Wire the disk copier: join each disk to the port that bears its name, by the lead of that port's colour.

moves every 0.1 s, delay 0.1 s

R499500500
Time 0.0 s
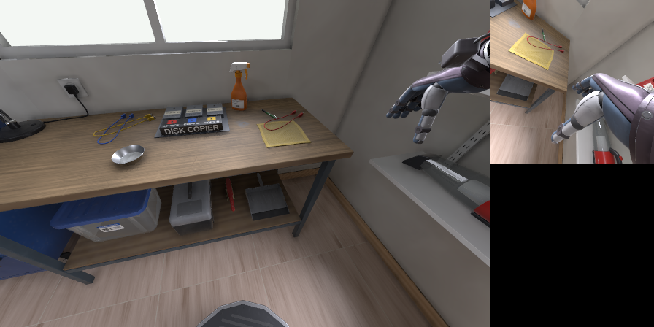C543 R574542322500600500518500598081t513490603i518589604m503590605r489590602l476588586e599513239 E511542

Rm500499500
Ri498500500m500484499r500491501l500498501
Ri496500500m500463488r500464495l502480506
Ri496500500m501454468r502447472l505455497
Rm502466464r502458456l506449473
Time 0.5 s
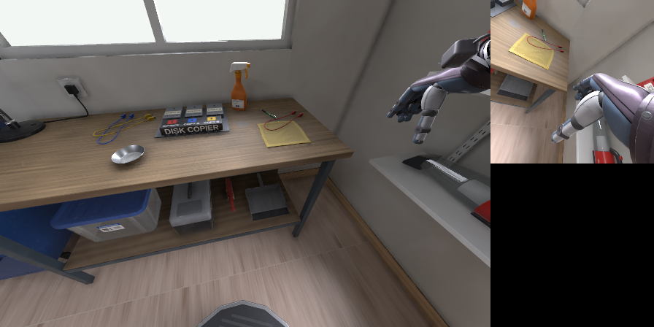C543 R574542322500600500518500598068t513490603i514589604m504551591r490551594l479563591e599513239 E511542

Rm501486475r502482464l503470461
Rl501491470
Rm500499494l500500489
Rr500501496l501500496
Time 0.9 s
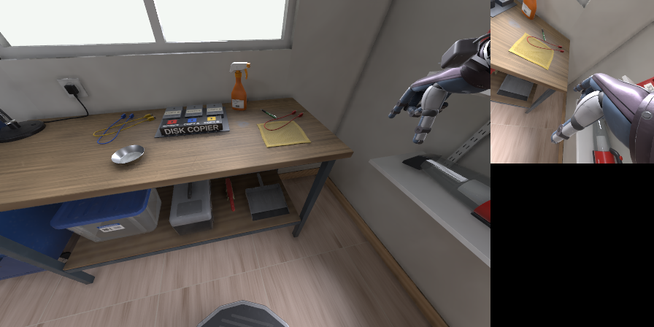C543 R574542322500600500518500598060t513489603i513588604m505537565r492533559l482532553e599513239 E511542

B504500502
Rr500500498 B513500507
Rr500500499 B526501513
B538501519
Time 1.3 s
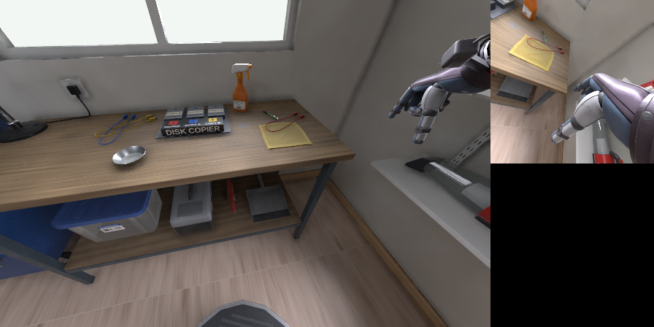C543 R574541322500600501518500598060t513489603i513588604m505536563r492534556l482532551e599513241 E511542

B548501524
B556502529
R499500501 B560502531
B562502532
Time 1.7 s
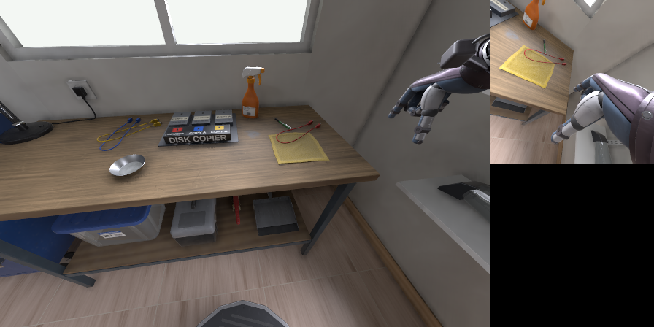C543 R574542322500600500518500598060t513489603i513588604m505536563r492534555l482532551e598513240 E511542

B562503531
B559503530
B552502527
B543501522
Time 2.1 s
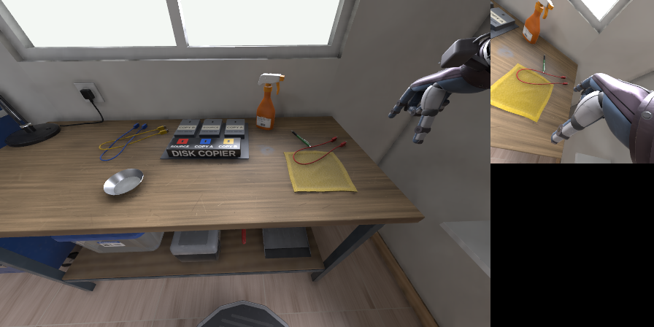C544 R574542322500600500518501598060t513489603i513588604m505536563r492534555l482532551e598513238 E511542

B533501516
B521500511
B508500505
hold
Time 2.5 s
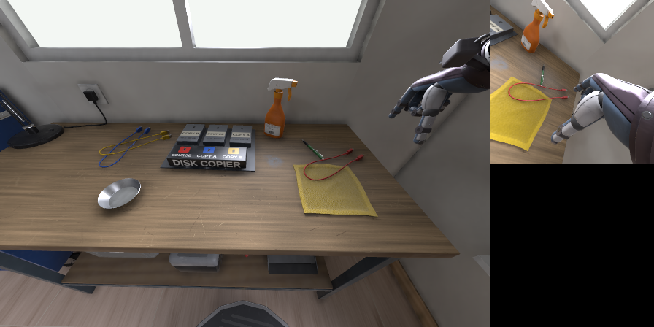C544 R574542321500600500518500598060t513489603i513588604m505536563r492534555l482532551e598513238 E511542

hold
hold
hold
hold
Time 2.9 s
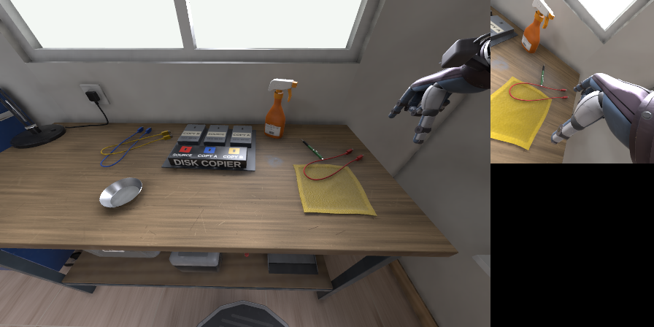C543 R574542322500600500518500598060t513489603i513588604m505536563r492534555l482532551e599513239 E511542

hold
hold
R503506509500497499500t500508501i499492499
R508513520500494497500t500512497i499488494
R514523530500489495500t500512494i500487490e505517521
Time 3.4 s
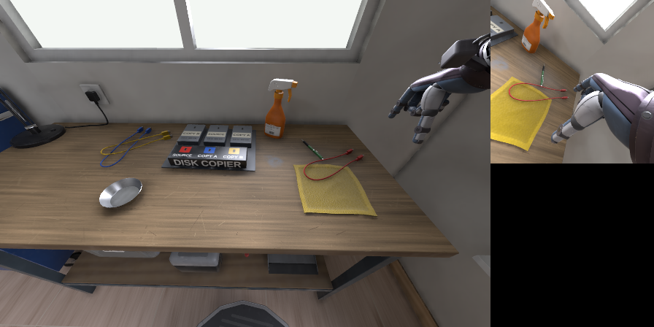C543 R575543324501600500516500599052t513494604i513582605m505536563r492534555l482532551e599514242 E511542

R517529534501484492500t500512487i500489488
R519533536502480490500t500511489i500492492
R519533536502478489500t499504493i500497496
R519534537502476489500t500502497i501498499
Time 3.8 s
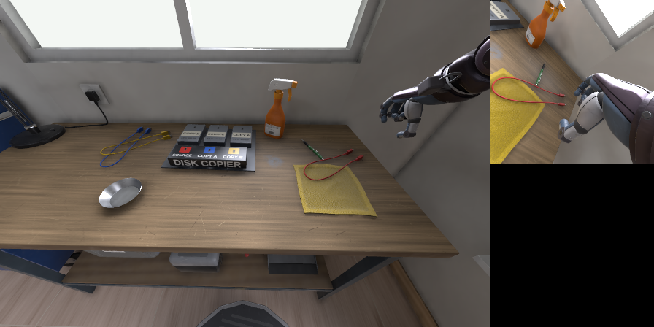C543 R582555338511599502493499600029t513510592i513567592m505536563r492534555l482532551e600521252 E511542

R519534537503476489500t500501500i500497500m500500499
R519535536504477489500t501505499i501494499m500500498r500500499l500501499
R519534535504479489500t500502500i500498500m500500499r500501500e494522527
R517533531503482491500i500502501r500500501e493522525
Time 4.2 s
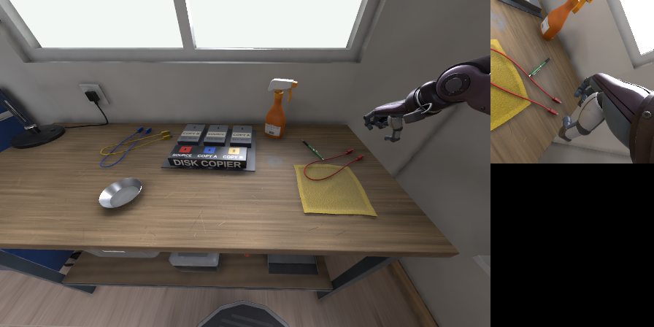C544 R591568352524597511462499593024t513513590i514563591m505536562r492534555l482533550e598530263 E511542

R513531525503487493500m500500501r500500501e494521522
R508527515502492496500i500502500e497518513
R504521506
R500511501
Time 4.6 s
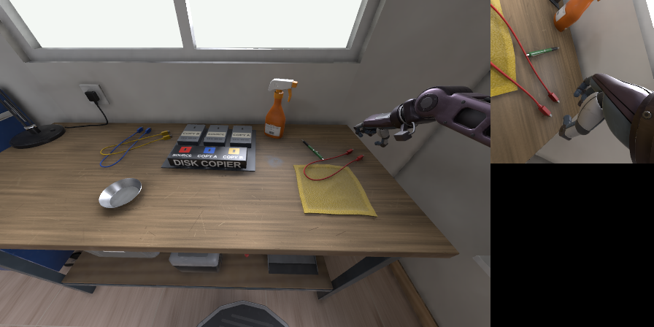C544 R596580361529594517448500585025t513513591i513566592m505536562r492534556l482533550e597537269 E511542

hold
hold
R499499499
hold
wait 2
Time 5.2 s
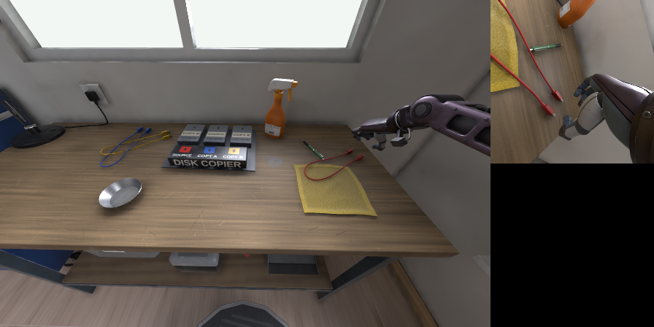C544 R596582362529594518448500585025t513513591i513566591m505536562r492534556l482533550e597538269 E511542

hold
R498498499
hold
hold
R498499499
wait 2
R500509497t501505500i500495500
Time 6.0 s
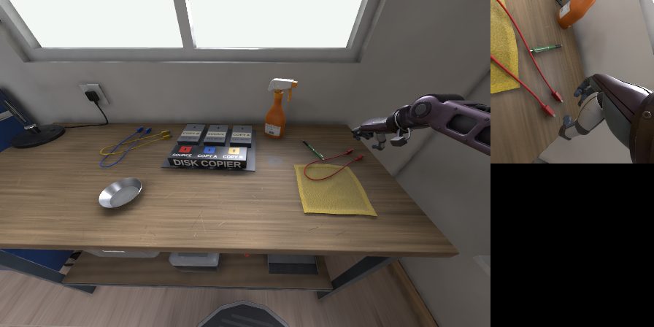C544 R596582361529594518448500585025t513513591i513566591m505536562r492534556l482533550e597537269 E511542

R500520495
R501527494
R501528495500501500500
R501524497t500499500
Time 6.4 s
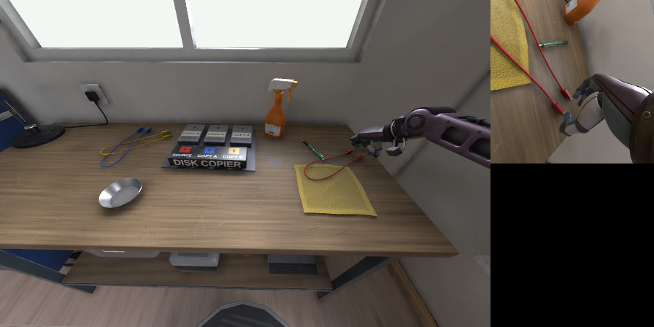C544 R596591360529594518448500585018t514518591i514561591m505536562r492534556l482533550e599541268 E511542

R501518499t500501499i501495499m500500499r500500499
R500509500t500501500i500500501m501500500
Ri500501500
R499499499
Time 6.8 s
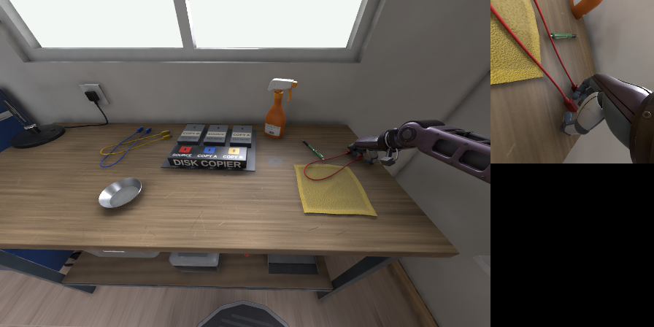C544 R597596360529594517448500586017t514519590i514560592m506536562r492534555l482533550e599544268 E511542

Rt500499500
hold
Rt501505500i501495500m499500500
Rt501505500
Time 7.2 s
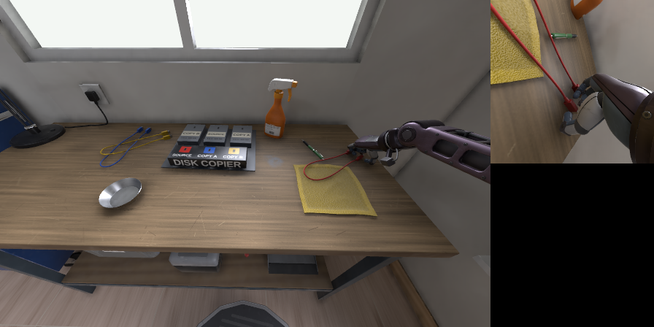C544 R597596360529594517448500586016t514519591i514559591m506536562r492534555l482533550e599544268 E511542

R500499500i500495500
Rt500502500i500496500
Ri500495500
Rt500502500
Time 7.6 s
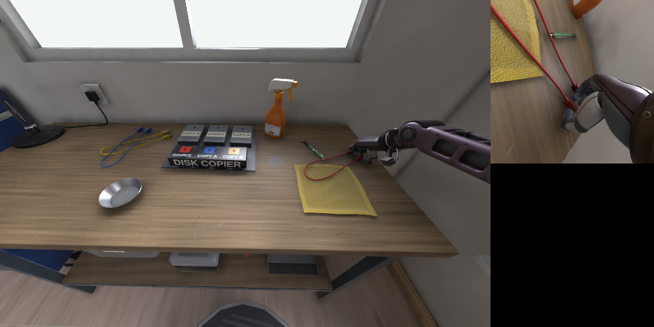C544 R597596360529594517448500586008t514524591i515553591m505536562r492534555l482533550e599544268 E511542

Rt500503500i500495500
Rt500504500i500495500
Ri501495500
Rt500503500i501495500
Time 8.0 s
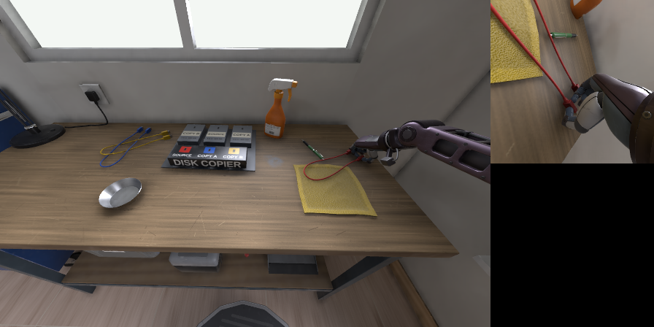C544 R597596360529594517448500586002t514527591i515548592m505536562r492534555l482533550e599544268 E511542

Ri501495500
Rt500500499i500499499
R499499499t500503497i500497497m500501498r500500499l500500499
Rt501506496i501495496m501500497r500500497l500500498
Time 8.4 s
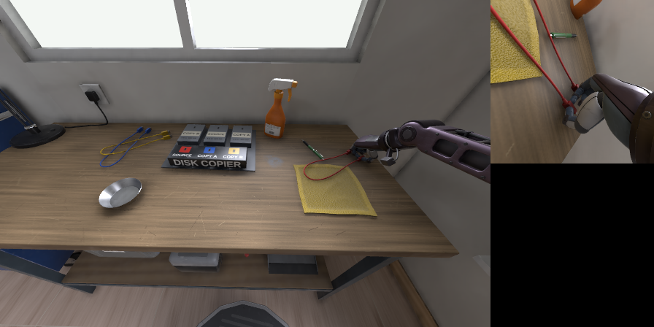C544 R597596360529594517448500586001t514527590i516546592m505536562r492534555l482533549e599544268 E511542

hold
Rt501506498i501494497m500500497l501500498
Rr500500498l501501498
Rm500500497r500500498
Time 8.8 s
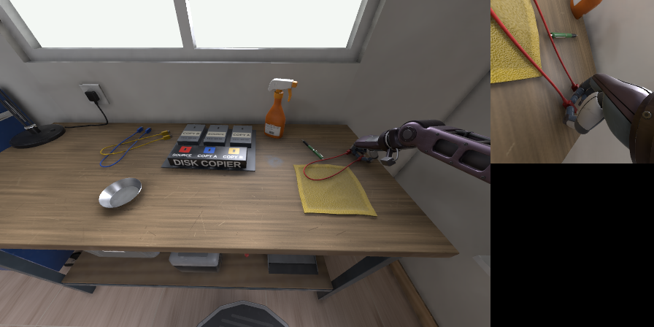C544 R597596360529594517448500586001t515528590i516546591m505537558r492534552l482534547e599544268 E511542

Rr500500498l500500498
hold
Rm500500498r500500498l500500498
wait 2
R493488497500499500500m500501498r500501499l500501499e500491497
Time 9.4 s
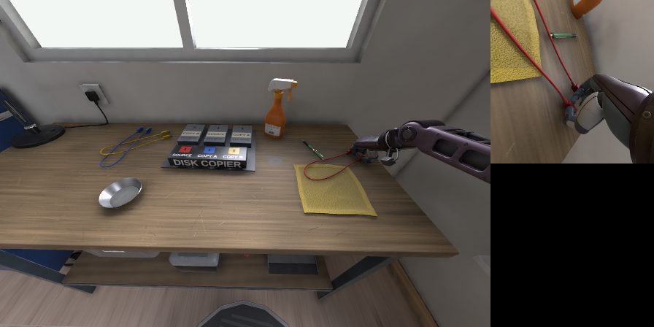C544 R597596360529594517448500586000t515528590i516546591m506536554r492534549l482534544e599544268 E511542

R485479495500496500500e500486496
R474481491500488500500
R466490488500480500500
R462497486500475500500r500501499
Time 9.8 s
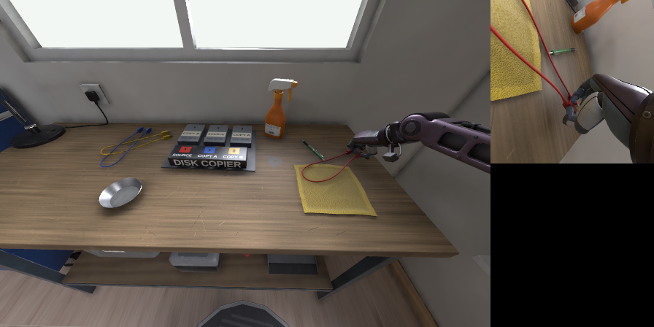C543 R588590357526594522436500577001t515528590i516546591m506537553r492535548l482535543e600541266 E511542

R460499486500474500500
R459499486500473500500
R458500486500473500500
R459500486500473500500e498505505
